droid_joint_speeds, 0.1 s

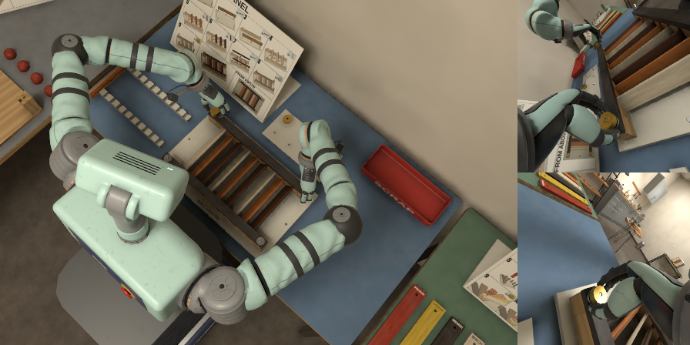R joints 92 41 -96 80 -114 127 -25, 456 -181 909, -1 1 -100, -83 -55 0, 28, tips 12 18 104, 20 59 105, 5 59 104. L joints 64 71 -69 109 110 -50 -13, 459 186 907, 0 1 -100, -34 94 1, 28, tips 14 -19 104, 21 -60 105, 6 -60 105. Torso joints 259. Base. Camera 6 -306 2305, 27 18 -95, 67 -74 5

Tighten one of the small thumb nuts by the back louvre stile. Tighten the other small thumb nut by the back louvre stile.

[0.38, -0.08, -0.47, 0.59, -0.40, -0.32, -0.95, 0.64, 0.000, 0.000, 0.000, 0.000, 0.000, 0.000, 0.000, 0.002, 0.010, -0.09, 0.07, -0.02, 0.64, -2.33, -0.31, 3.78, 0.64, 0.000, 0.000, 0.000, -0.010, -0.005, 0.000, 0.000, 0.000, 0.000, 0.000, 0.000, 0.000, 0.00]
